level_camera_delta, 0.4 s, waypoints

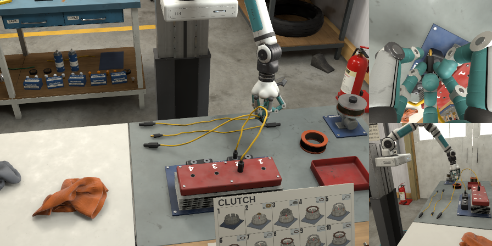R 302 973 1310, -1 98 -21, -32 -20 -93, 26, tips 0 -31 147, 26 -8 108, 8 9 151, 12 -17 93, -13 -6 151. Base. Camera 1164, 0 61 79, 100 0 0

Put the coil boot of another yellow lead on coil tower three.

R471532445475480545485t500499501i500500500m490492494r500500500l511507494 B500500500
